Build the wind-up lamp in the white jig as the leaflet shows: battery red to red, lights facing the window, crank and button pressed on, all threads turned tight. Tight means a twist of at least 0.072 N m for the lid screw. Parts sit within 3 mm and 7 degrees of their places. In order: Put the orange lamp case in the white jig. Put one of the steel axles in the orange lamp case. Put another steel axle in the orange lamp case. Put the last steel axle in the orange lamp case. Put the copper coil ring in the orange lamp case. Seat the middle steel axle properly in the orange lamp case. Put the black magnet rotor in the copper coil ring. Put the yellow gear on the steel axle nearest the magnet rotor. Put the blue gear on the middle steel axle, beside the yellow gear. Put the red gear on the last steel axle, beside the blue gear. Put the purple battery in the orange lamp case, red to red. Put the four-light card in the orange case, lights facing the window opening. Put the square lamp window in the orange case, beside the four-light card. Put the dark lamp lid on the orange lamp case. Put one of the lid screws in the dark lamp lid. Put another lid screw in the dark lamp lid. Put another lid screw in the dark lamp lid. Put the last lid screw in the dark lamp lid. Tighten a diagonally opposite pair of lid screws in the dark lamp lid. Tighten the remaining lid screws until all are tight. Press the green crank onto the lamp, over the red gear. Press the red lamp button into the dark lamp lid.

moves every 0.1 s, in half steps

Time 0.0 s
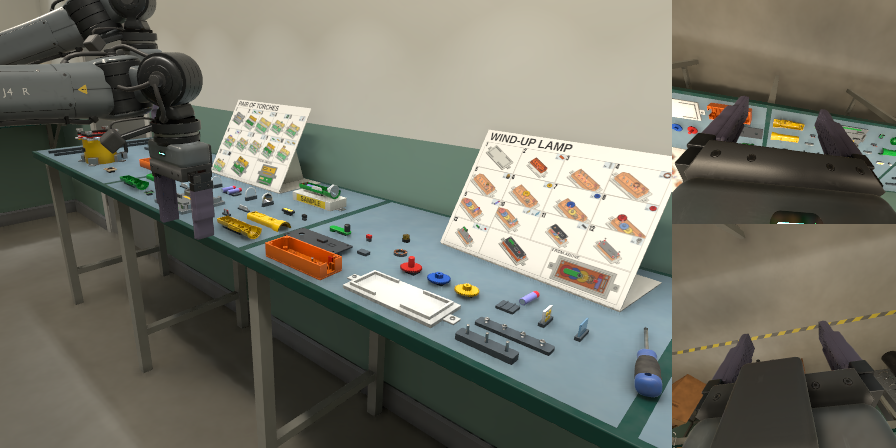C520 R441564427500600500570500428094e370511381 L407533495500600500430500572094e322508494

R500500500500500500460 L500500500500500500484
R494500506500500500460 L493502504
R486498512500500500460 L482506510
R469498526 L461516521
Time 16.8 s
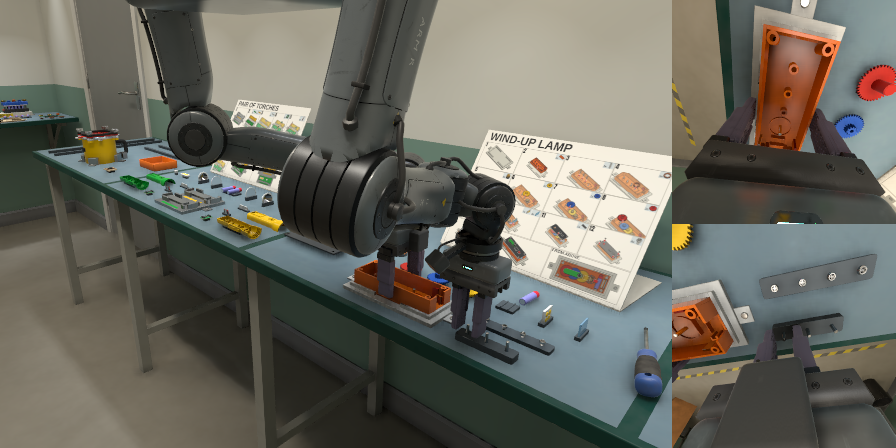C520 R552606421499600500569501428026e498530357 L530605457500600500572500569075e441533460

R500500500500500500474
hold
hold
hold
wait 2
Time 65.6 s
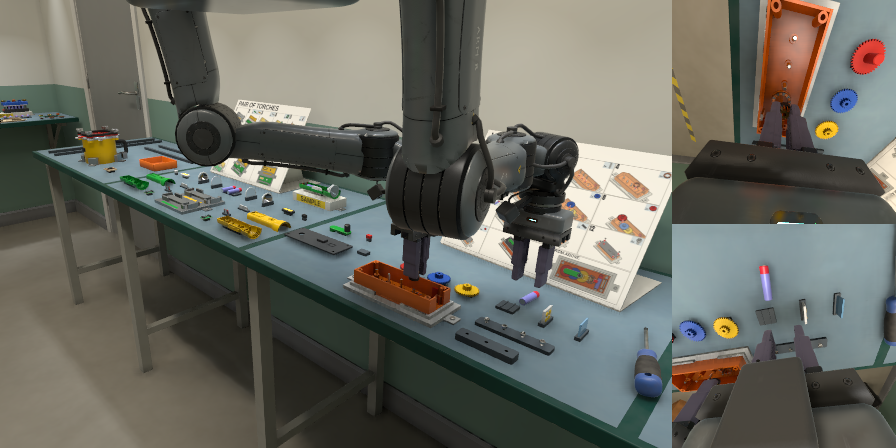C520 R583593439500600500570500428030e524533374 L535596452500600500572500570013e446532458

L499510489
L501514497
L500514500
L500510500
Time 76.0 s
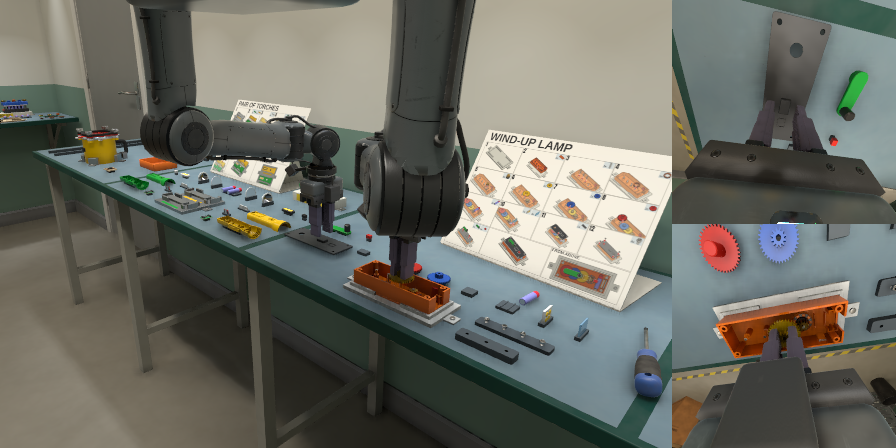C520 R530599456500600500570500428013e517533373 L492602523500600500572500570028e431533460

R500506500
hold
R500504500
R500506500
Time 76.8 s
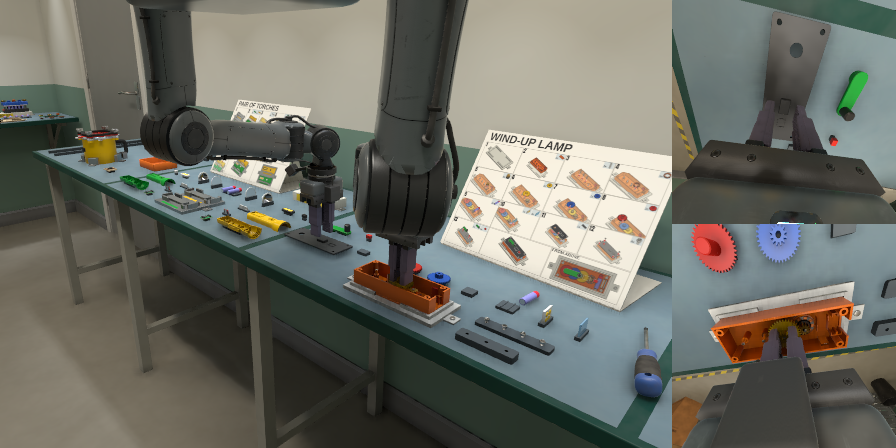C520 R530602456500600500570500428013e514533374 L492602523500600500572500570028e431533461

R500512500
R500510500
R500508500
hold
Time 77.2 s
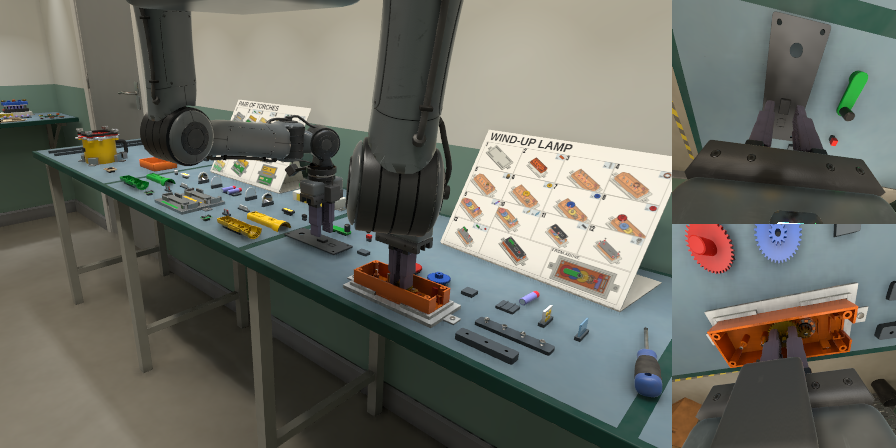C520 R530604456500600500570500428013e512533374 L492602523500600500572500570028e431533461

R500502500
hold
hold
R500502500500500500510
R500502500500500500509
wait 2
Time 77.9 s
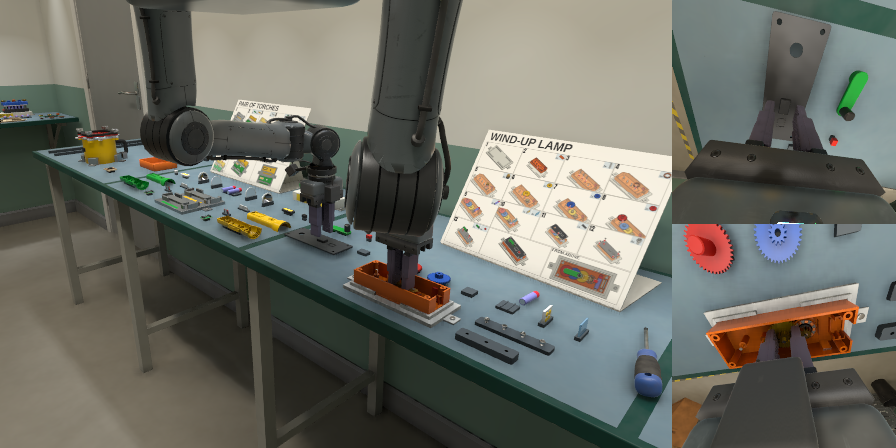C520 R530604456500600500570500428023e512533374 L492602523500600500572500570028e431533461

hold
hold
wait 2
R500494500
R500486500
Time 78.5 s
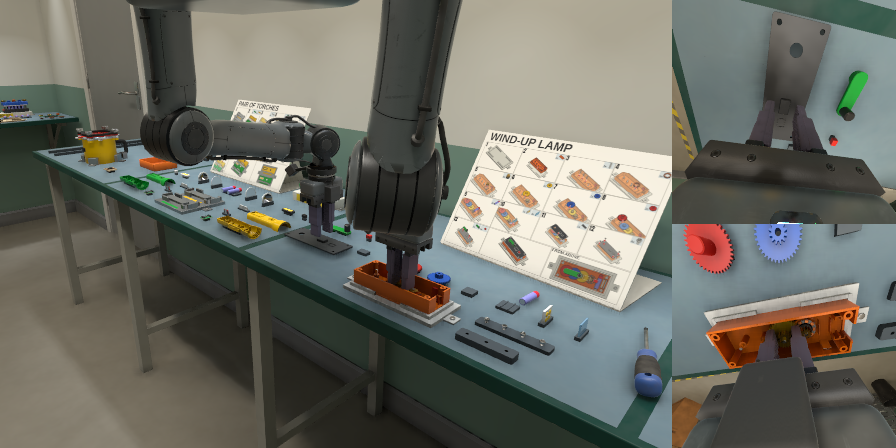C520 R530604456500600500570500428022e512533374 L492602523500600500572500570028e431533461

R500478500
R503474501500500500507
R517476511
R532478526
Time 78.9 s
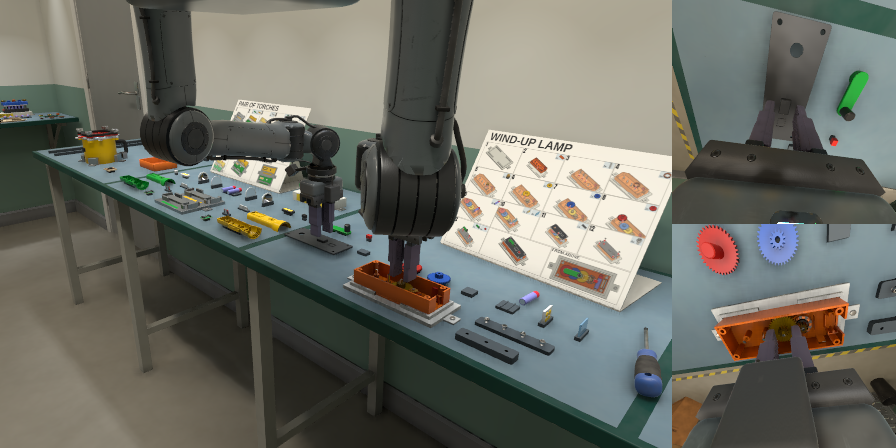C520 R532599457500600500570500428022e517533374 L492602522500600500572500570028e431533461

R555484543 L501500502
R572494554
R572510554
R562522548
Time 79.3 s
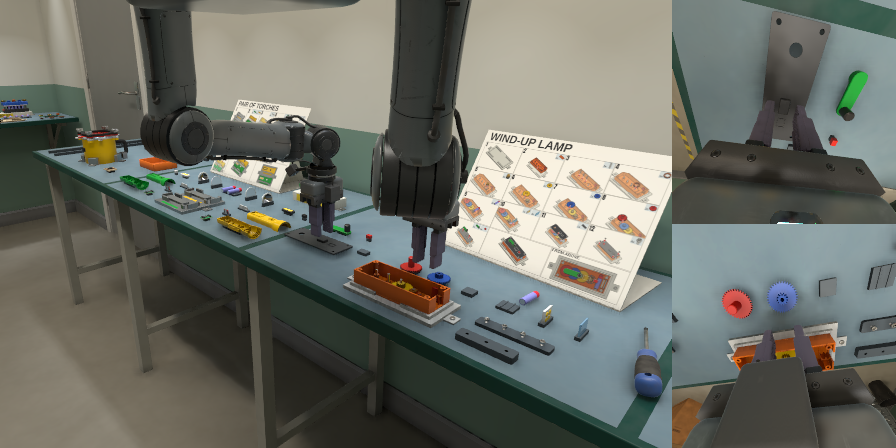C520 R546598468500600500570500428029e519532386 L492602523500600500572500570028e431533461

R542524532
R525520516
R512512505
hold
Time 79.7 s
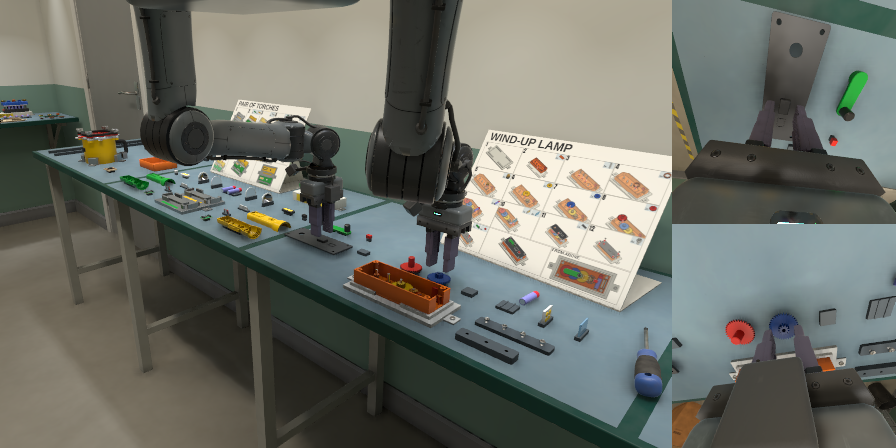C520 R552602473500600500570500428029e520530394 L492602523500600500572500570028e431533461

hold
hold
hold
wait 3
Re509502491
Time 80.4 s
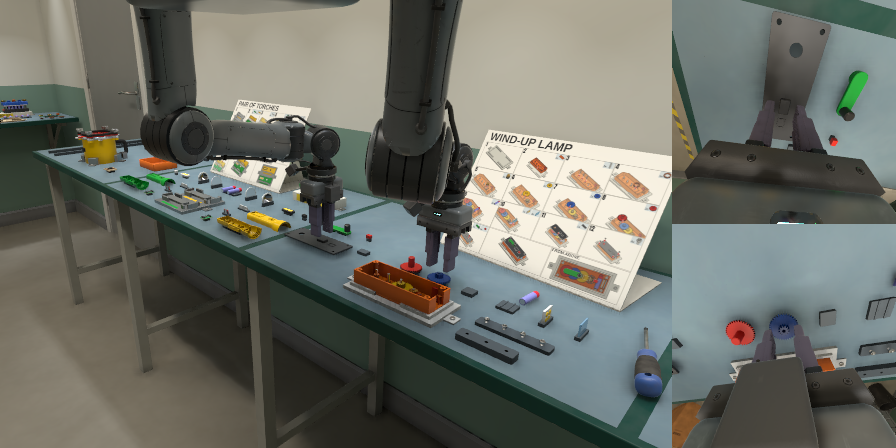C520 R552602473500600500570500428029e519530394 L492602523500600500572500570028e431533461

Re512504484
hold
R500504500e508502489
R498514501e507502492
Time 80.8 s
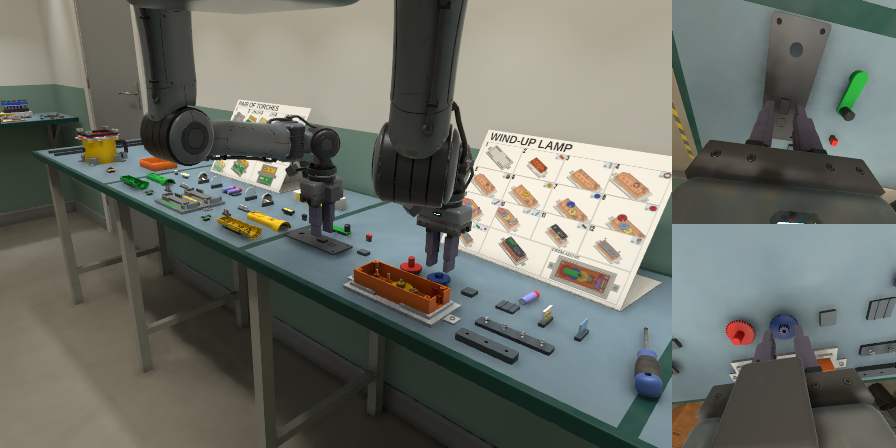C520 R552602473500600500570500428029e522530391 L492602523500600500572500570028e431533461

R501522497
R499522498
R498516501
hold
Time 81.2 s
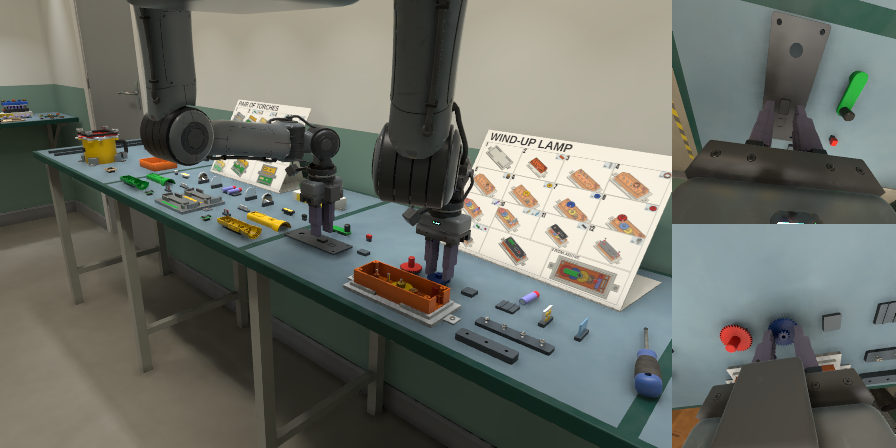C520 R552606472500600500570500428029e521530391 L492602523500600500572500570028e431533461

R501502502
R500500500500500500471
R500500500
hold
hold
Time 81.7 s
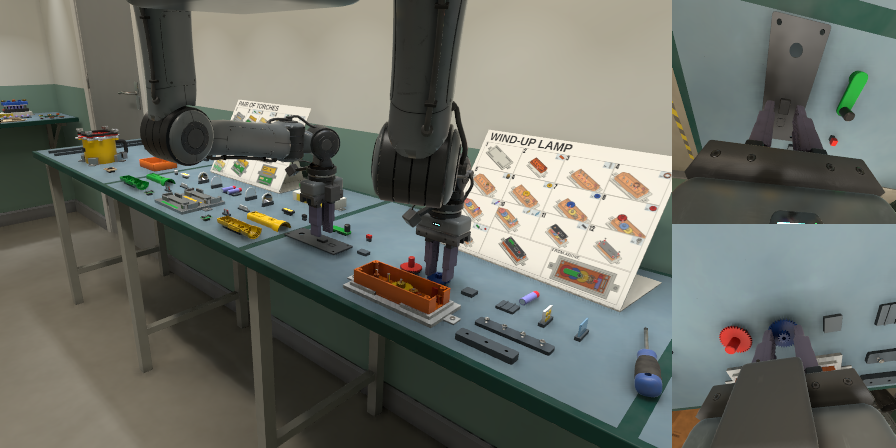C520 R552607473500600500570500428027e521530391 L492602523500600500572500570028e431533461

hold
hold
hold
hold
R500490500
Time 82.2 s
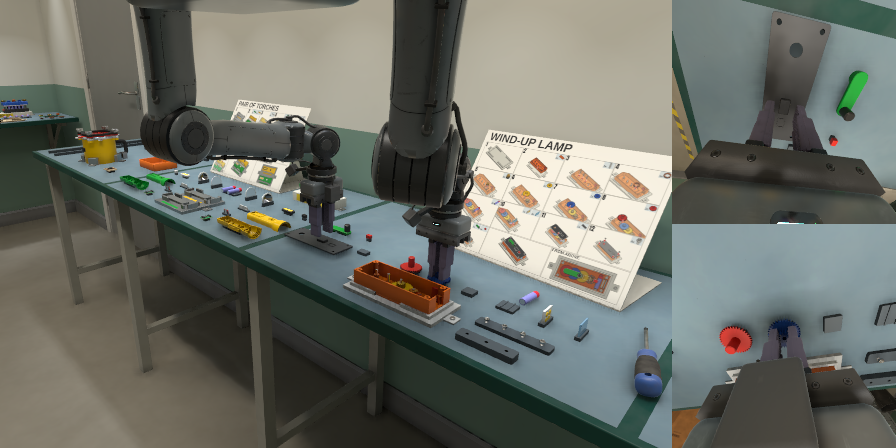C520 R552607473500600500570500428013e521530391 L492602523500600500572500570028e431533461

R497476499
R488454495
R473440487
R452458478
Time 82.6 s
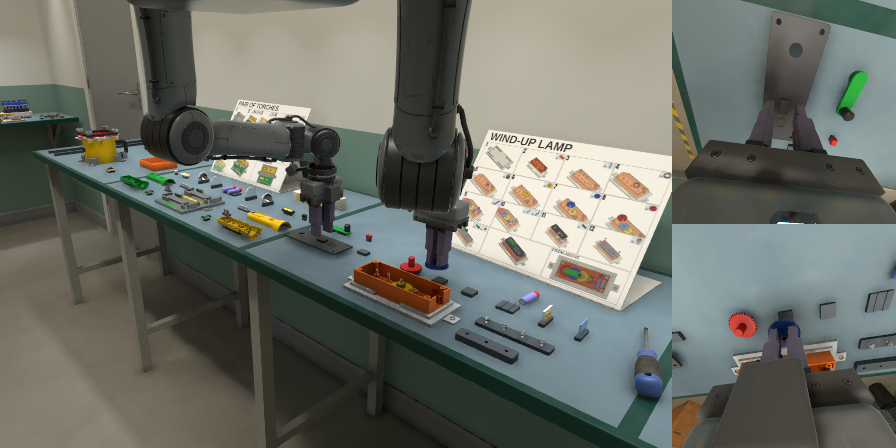C520 R549597471500600500570500428013e522531387 L492602523500600500572500570028e431533461

R434484474
R426496472
R430502472
R436506473
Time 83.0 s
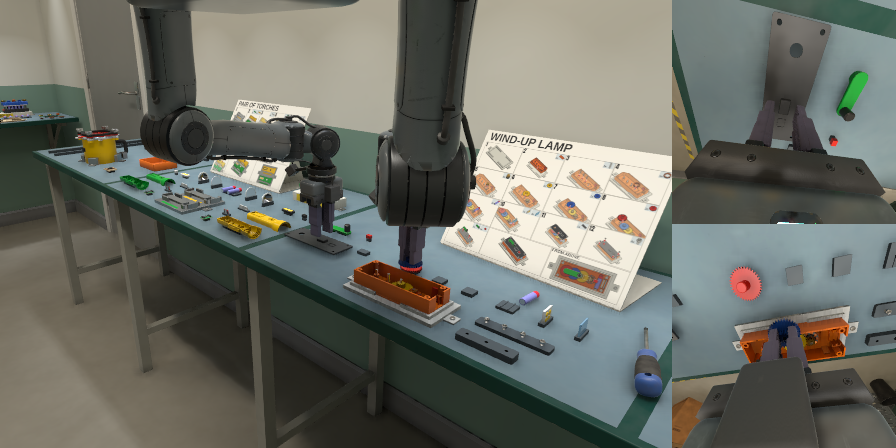C520 R536595466500600500570500428013e520533378 L492602523500600500572500570028e431533461

R445508478
R463510486
R480510493
R491506496
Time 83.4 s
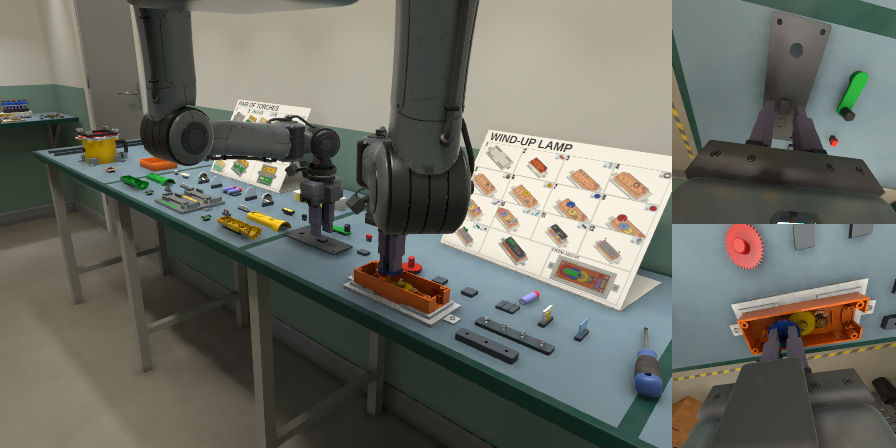C520 R525597462500600500570500428013e519533374 L492602523500600500572500570028e431533461

hold
hold
hold
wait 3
R500502500
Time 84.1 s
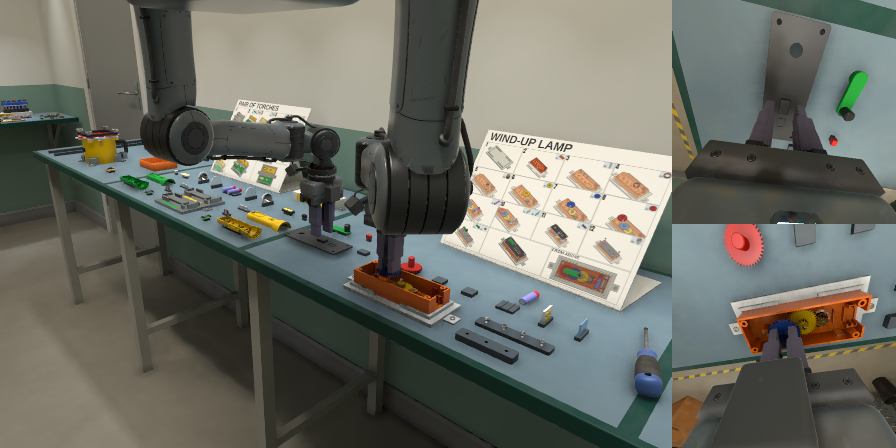C520 R525598462500600500570500428013e518533374 L492602523500600500572500570028e431533461

R501504502
R500504500
R500504500
R500506500
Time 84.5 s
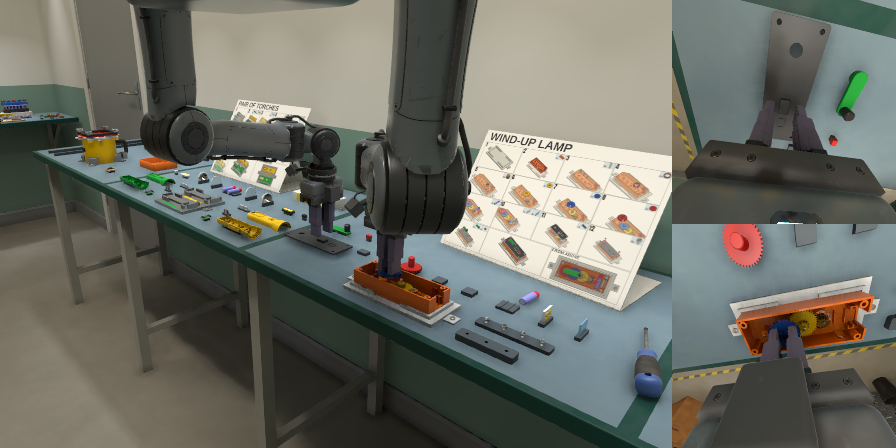C520 R525599462500600500570500428013e518533374 L492602523500600500572500570028e431533461

hold
R500504500
R500504500
R500506500
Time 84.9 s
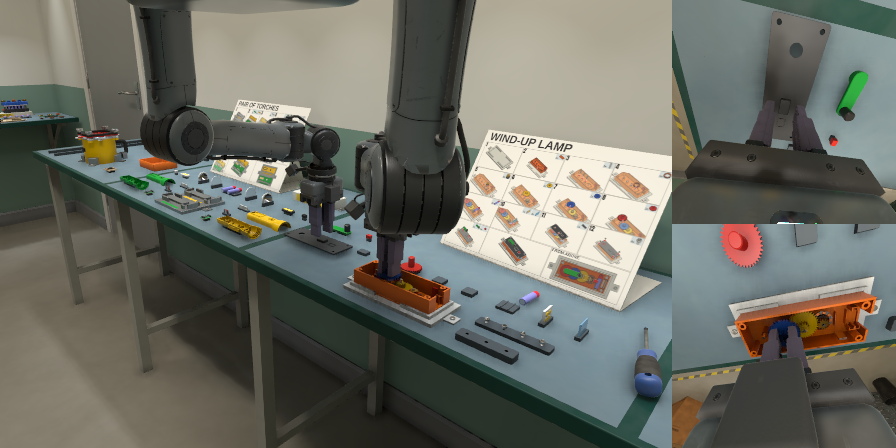C520 R525600462500600500570500428013e517533374 L492602523500600500572500570028e431533461

R500508500
R500510500
R500512500
R500510500
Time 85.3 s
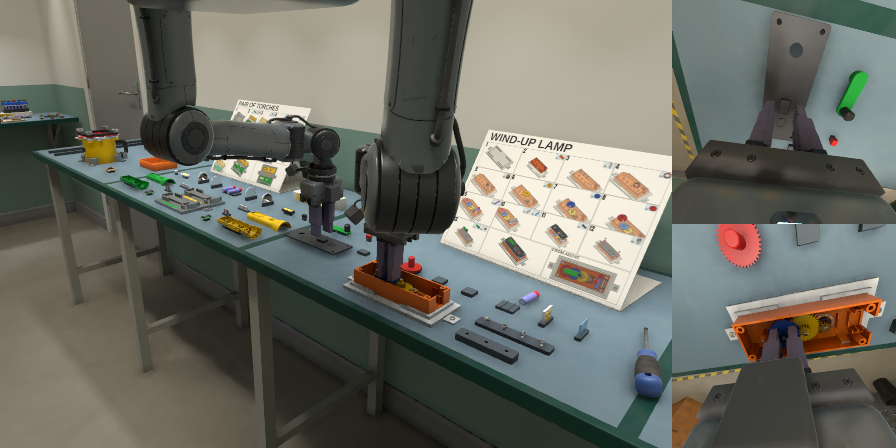C520 R525602462500600500570500428013e516533375 L492602523500600500572500570028e431533461

R500506500
R500504500
hold
hold
R500502500500500500510
R500502500500500500509
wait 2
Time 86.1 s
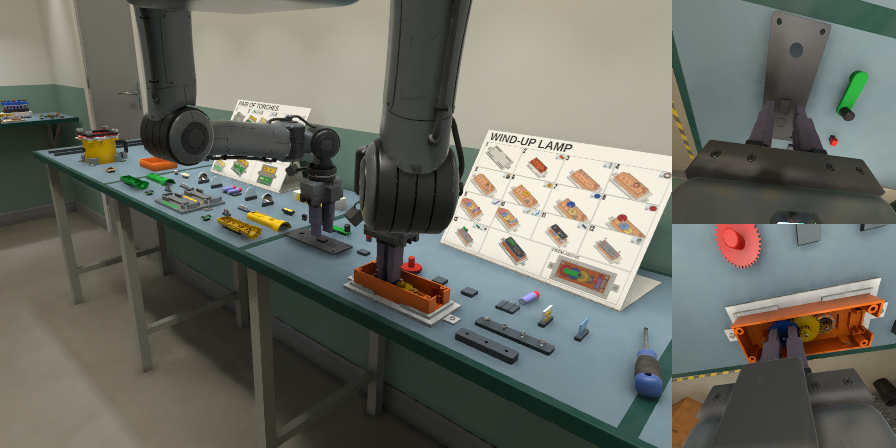C520 R525603462500600500570500428013e516533375 L492602523500600500572500570028e431533461

hold
hold
hold
hold
R500486500
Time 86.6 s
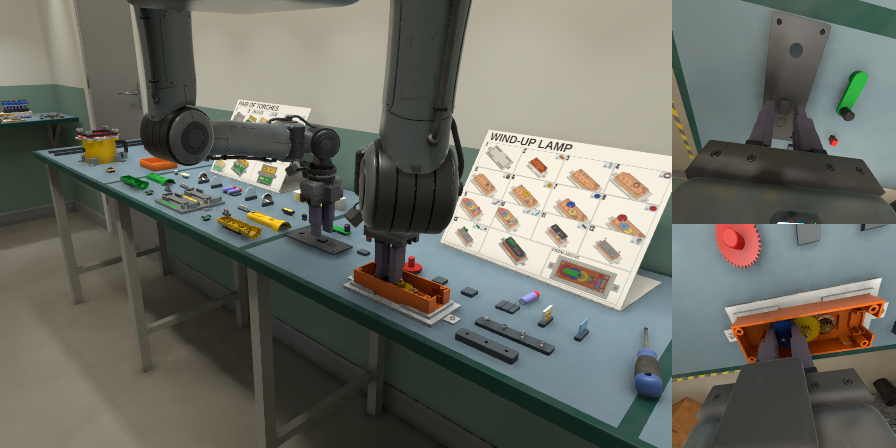C520 R525603462500600500570500428022e516533375 L492602523500600500572500570028e431533461

R500476500
R500482500
Re510500493
hold
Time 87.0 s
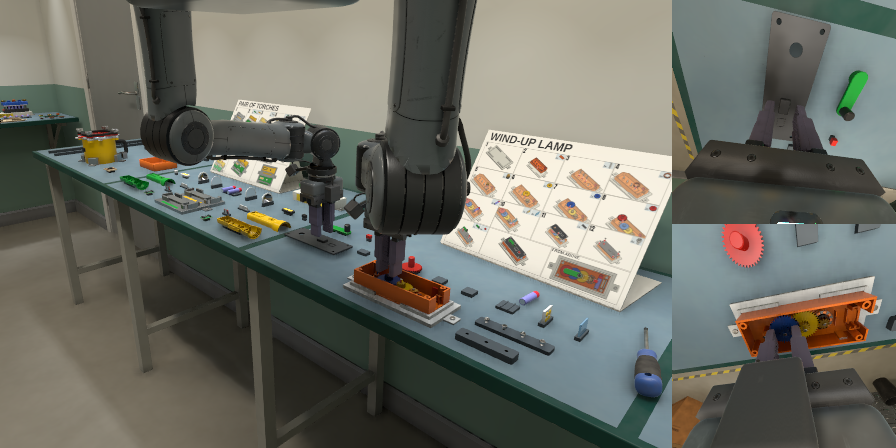C520 R525599462500600500570500428022e518533374 L492602523500600500572500570028e431533461

hold
Re506500494
R504496507500500500506
R516486521
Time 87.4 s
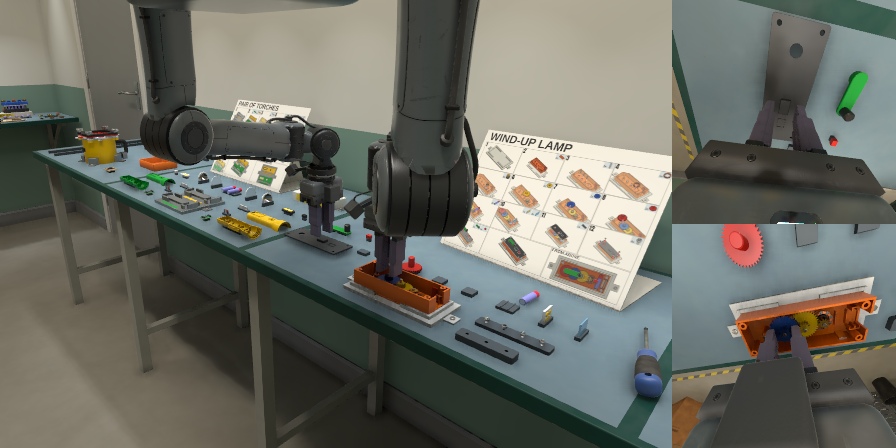C520 R525599462500600500570500428022e519533373 L492602523500600500572500570028e431533461

R527480545
R542486568
R552494579
R549500578
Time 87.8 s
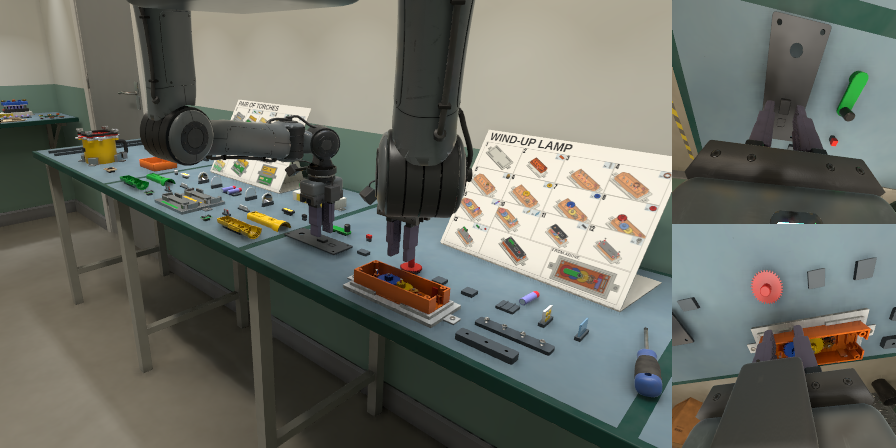C520 R534596476500600500570500428028e521531387 L492602523500600500572500570028e431533461

R540508565
R525512541
R513510520
hold
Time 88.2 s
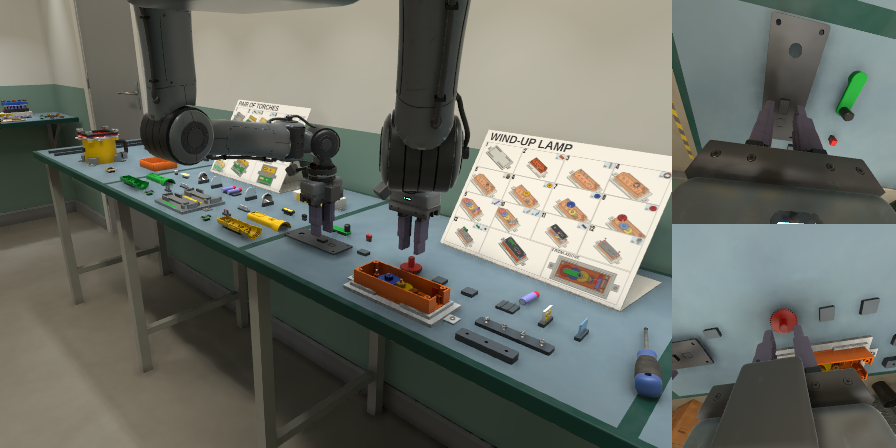C520 R540598486500600500570500428028e523528398 L492602523500600500572500570028e431533461

hold
hold
hold
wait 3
R501506502
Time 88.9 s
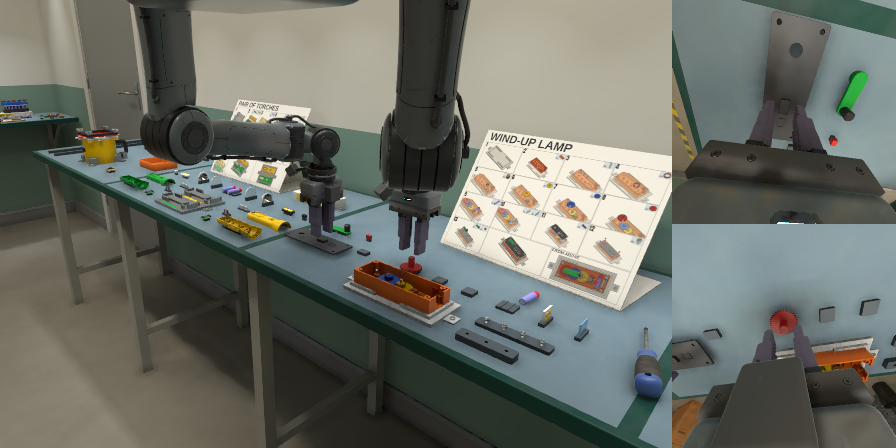C520 R540598486500600500570500428028e524528398 L492602523500600500572500570028e431533461

R501514502e508500502
R501524502e512498505
R502532499e510498506
R500526500e507498505
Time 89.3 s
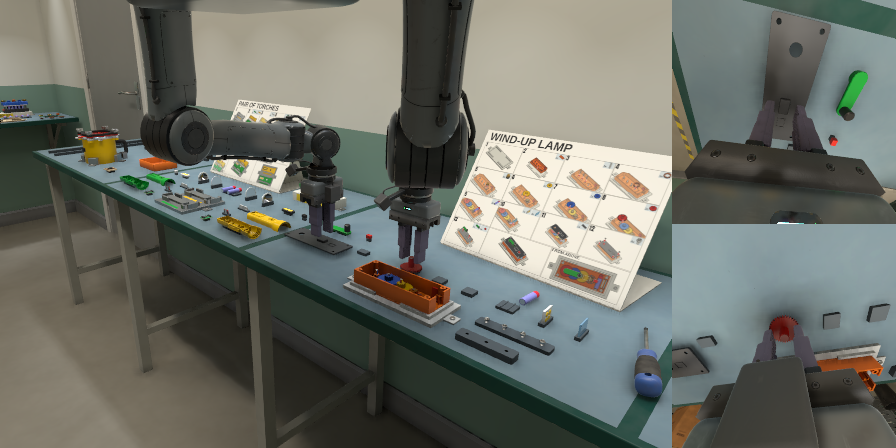C520 R540604486500600500570500428028e525528399 L492602523500600500572500570028e431533461

R500514500e506498503
R500504500
hold
hold
R500500500500500500472
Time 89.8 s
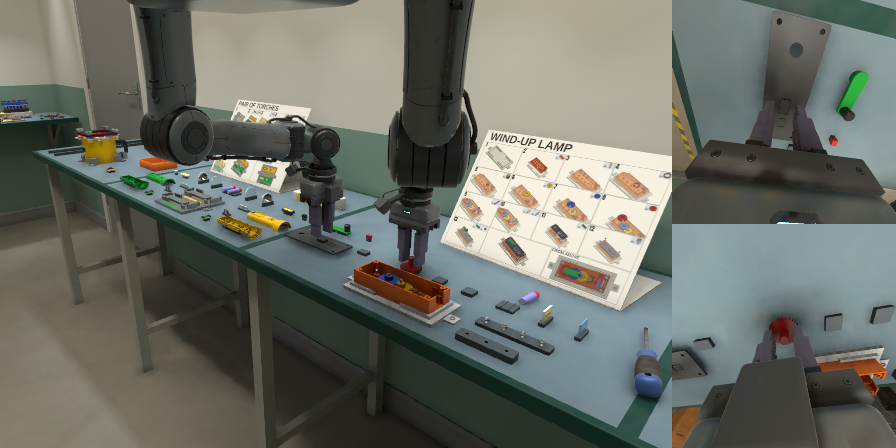C520 R540605486500600500570500428028e526527400 L492602523500600500572500570028e431533461

hold
hold
hold
hold
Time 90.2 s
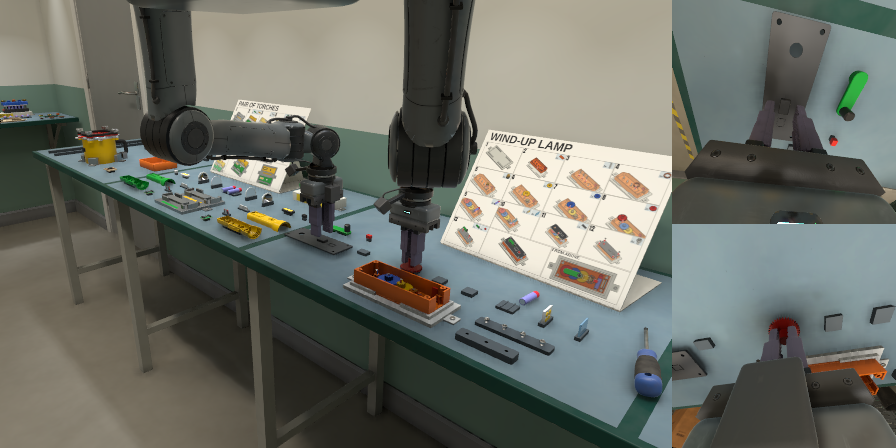C520 R540605486500600500570500428012e526527400 L492602523500600500572500570028e431533461

hold
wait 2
R500490500
R496476497
R486454487
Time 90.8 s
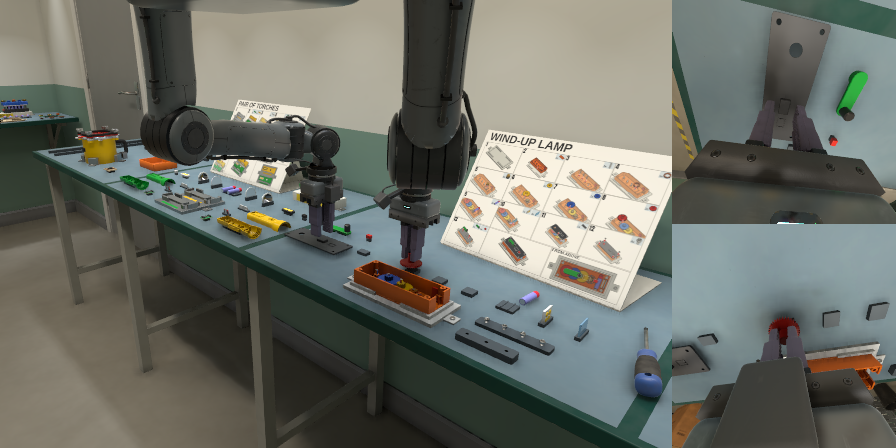C520 R540601486500600500570500428012e526528399 L492602523500600500572500570028e431533461

R470440473
R449458452
R432484437
R431500435
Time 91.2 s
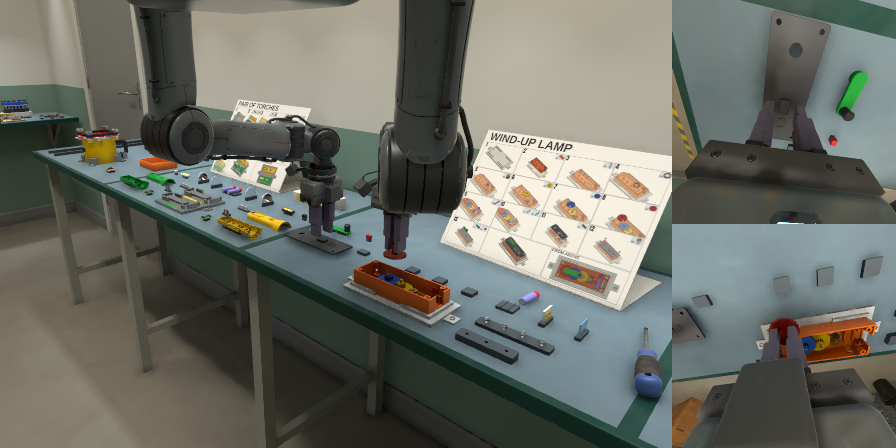C520 R528594475500600500570500428012e522531386 L492602523500600500572500570028e431533461

R440506444
R459512463
R476514481
R491508491
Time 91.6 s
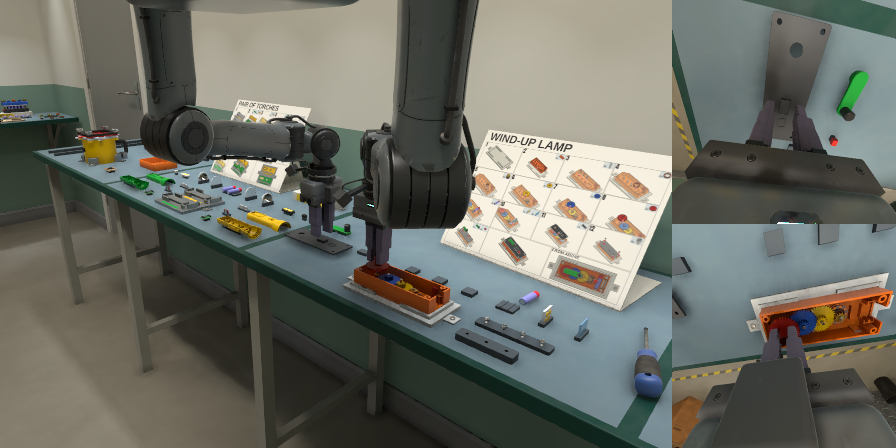C520 R520596467500600500570500428012e520533377 L492602523500600500572500570028e431533461

R496502497
hold
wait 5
R501502502
R503506501
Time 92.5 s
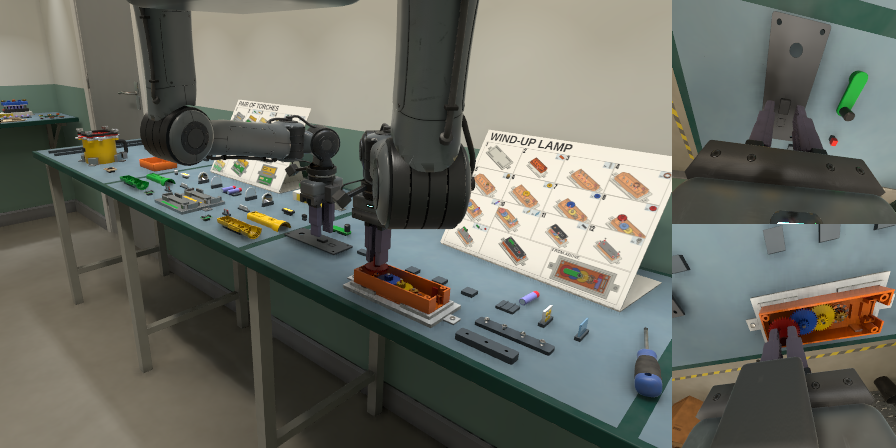C520 R520596467500600500570500428012e520533377 L492602523500600500572500570028e431533461

hold
R500504500
R500504500
R500504500
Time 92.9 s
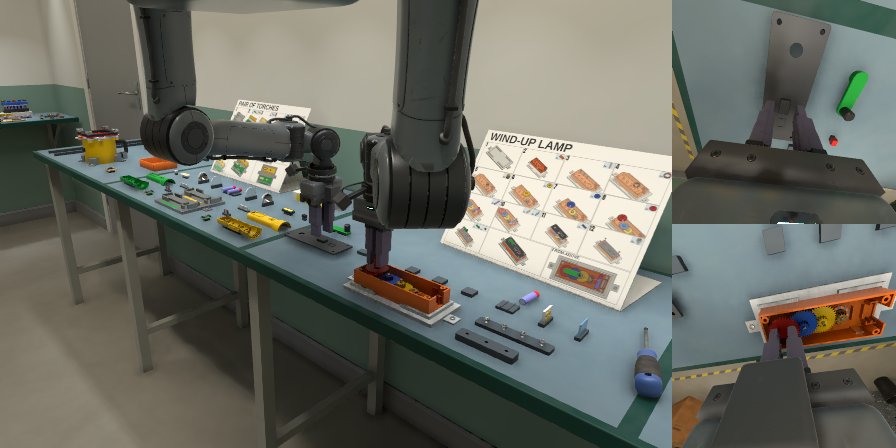C520 R520597467500600500570500428012e520533377 L492602523500600500572500570028e431533461

R500506500
R500508500
R500508500
R500508500
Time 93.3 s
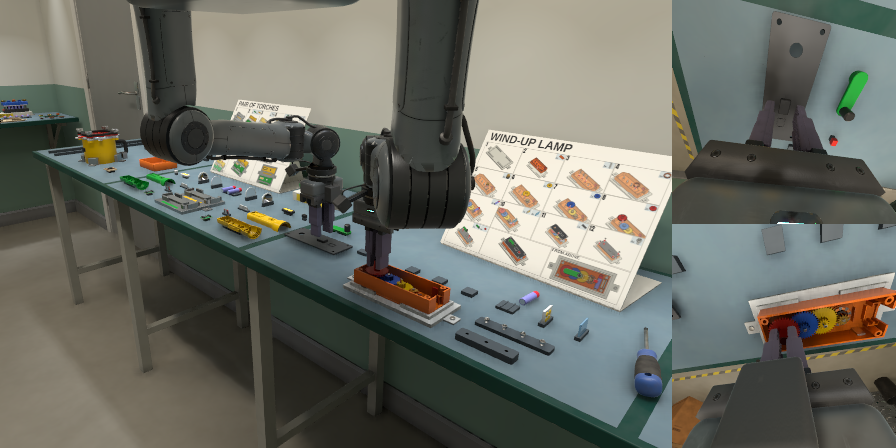C520 R520599467500600500570500428012e520533378 L492602523500600500572500570028e431533461

R500508500
hold
R500500500
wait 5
R500500500500500500510
hold
hold
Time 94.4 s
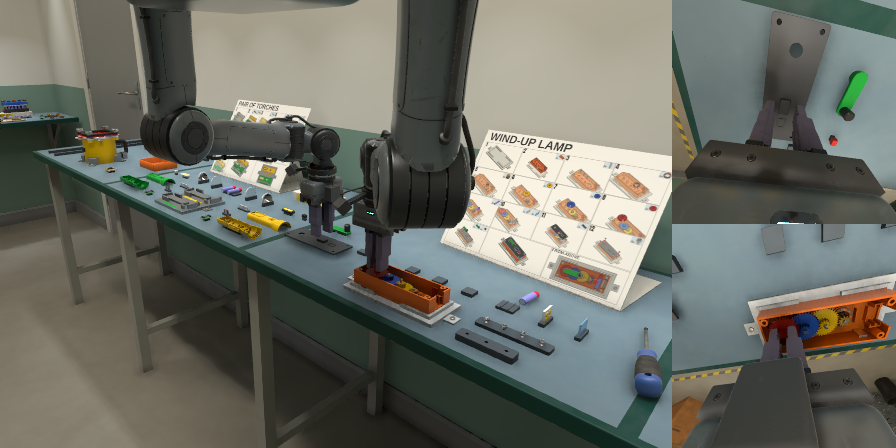C520 R520600467500600500570500428012e520533378 L492602523500600500572500570028e431533461

hold
hold
hold
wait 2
R500484500
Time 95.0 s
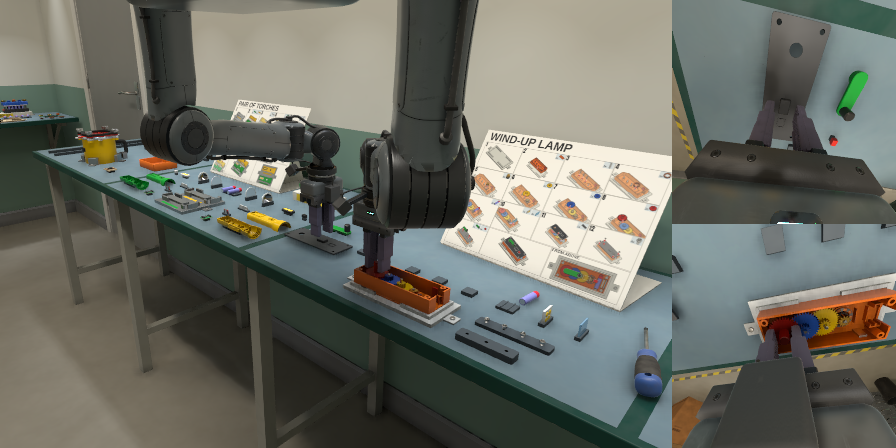C520 R520600467500600500570500428022e520533378 L492602523500600500572500570028e431533461

R502470499500500500505
R519474497500502500500
R539484492
R568490486500504500500
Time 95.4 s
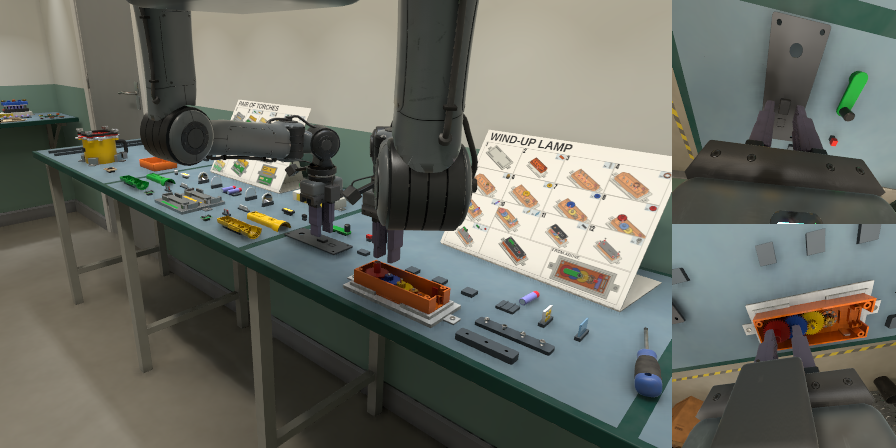C520 R526594466500600500569500427027e520533376 L492602523500600500572500570028e431533461

R590496481
R600502478500504500500
R598506479500504500500
R598510479500504500500
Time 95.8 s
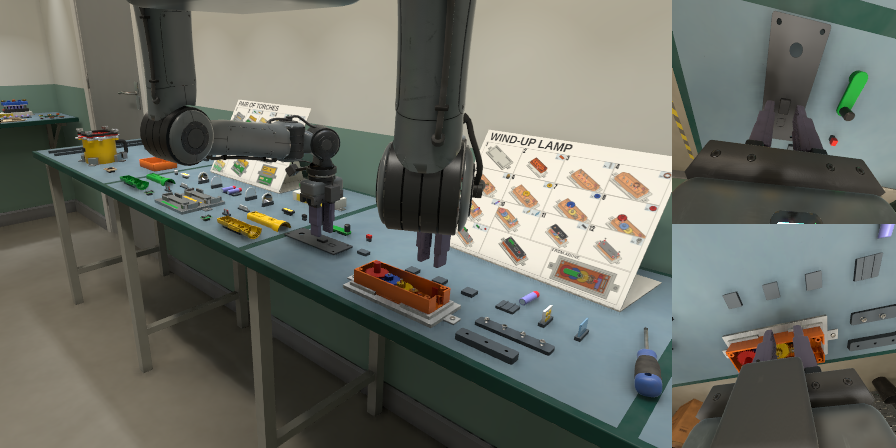C520 R548595461500600500566500425027e521533375 L492602523500600500572500570028e431533461

R599512481500504500500
R600512480499506498500
R599512481
R599514481500504500500
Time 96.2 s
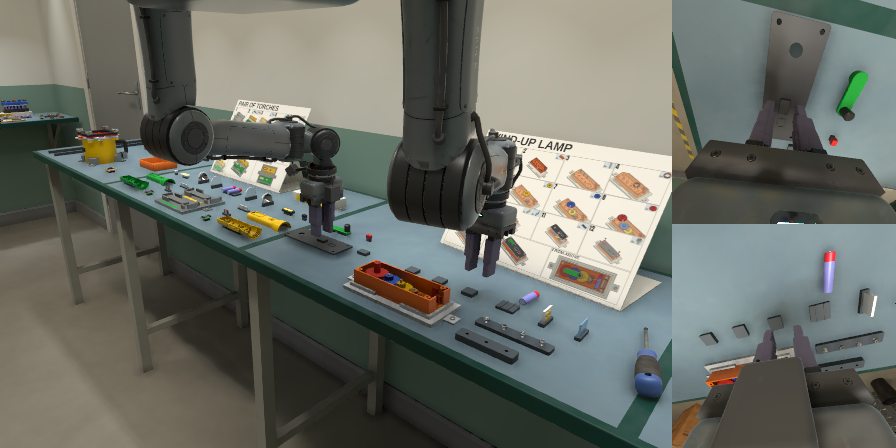C520 R567597458500600500564500423027e525533378 L492602523500600500572500570028e431533461

R597514482500504500500
R590520481499504498500
R577524483499504498500
R552520488500504500500
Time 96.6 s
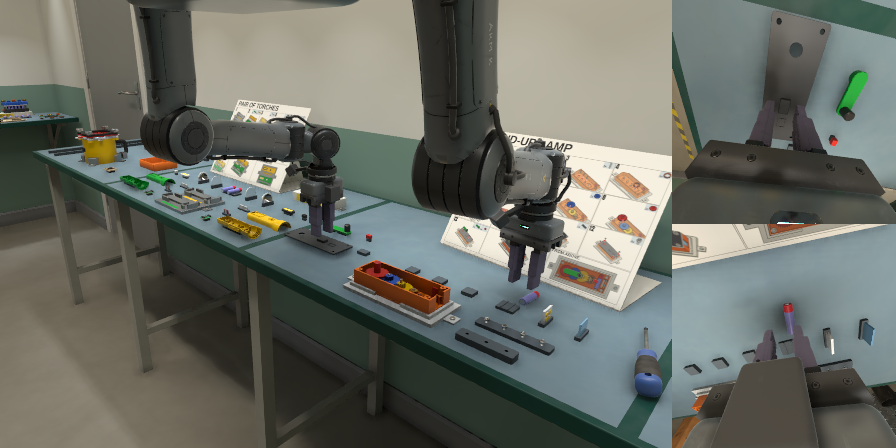C520 R587602454500600499562500421027e533531383 L492602523500600500572500570028e431533461

R528514494
R511508499
hold
hold
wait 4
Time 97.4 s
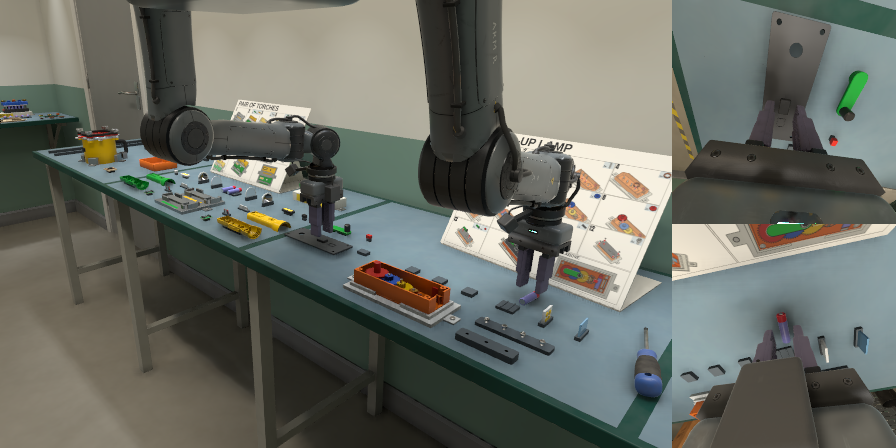C520 R591604453500600500561500421027e535530385 L492602523500600500572500570028e431533461

R500504500
R500510500
R500520500
R500528500502498499500
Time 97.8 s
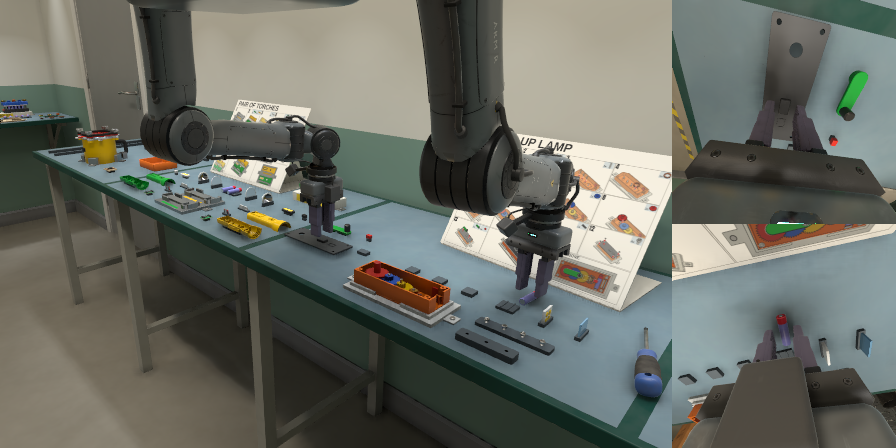C520 R591606453500600500561500421027e536530385 L492602523500600500572500570028e431533461

R500520500
R500510500
R501504502
hold
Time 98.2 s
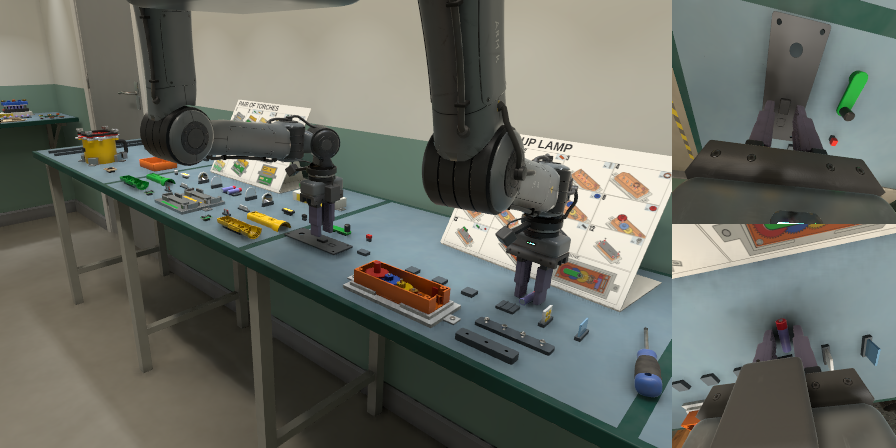C520 R591609453500600500562500421027e536530385 L492602523500600500572500570028e431533461

hold
R500500500500500500473
hold
hold
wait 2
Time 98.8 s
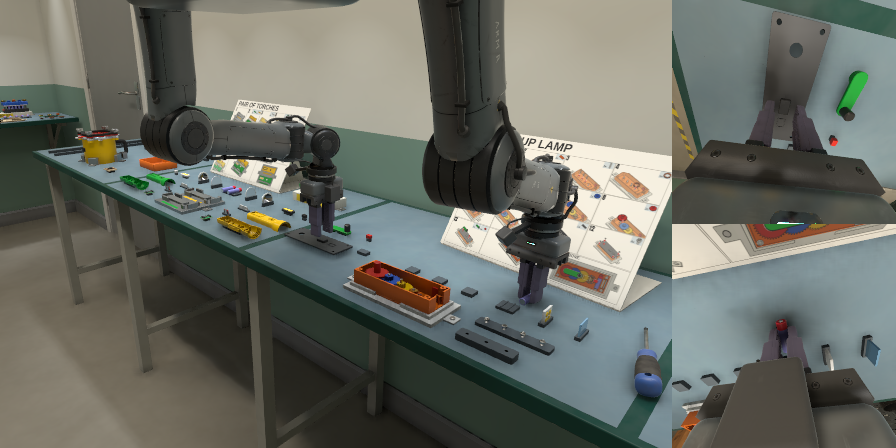C520 R591609453500600500562500421013e536530385 L492602523500600500572500570028e431533461

hold
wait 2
R500490500
R497480499
R485474497
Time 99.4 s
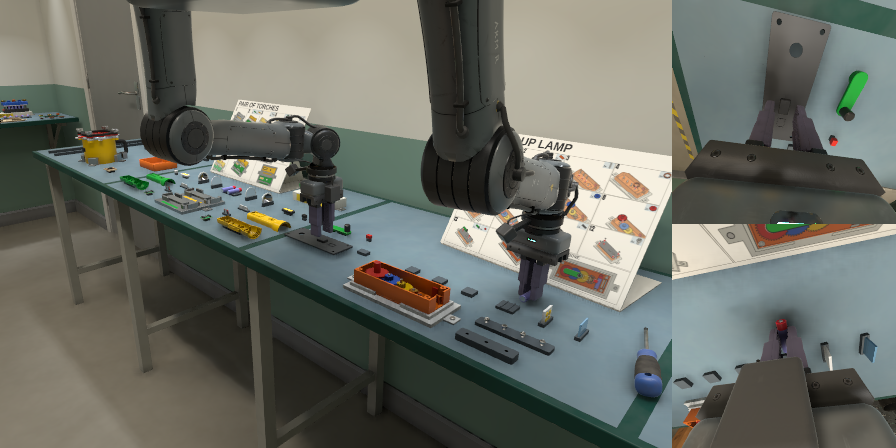C520 R591607453500600500562500421013e536530385 L492602523500600500572500570028e431533461

R468472495498498501500
R442464493498496501500
R425456491500496500500
R416468488500496500500
